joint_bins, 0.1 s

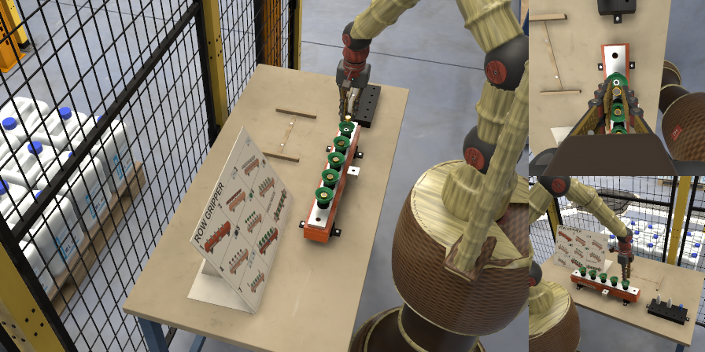R joints 19 5 38 100 0 36 52, 493 -155 1007, 1 0 -100, -94 -33 0, 16. Torso joints 303. Base. Camera -142 1054 2136, 44 -54 -72, -79 -61 -2

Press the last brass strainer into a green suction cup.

128 130 129 127 128 126 128 15 128 128 128 128
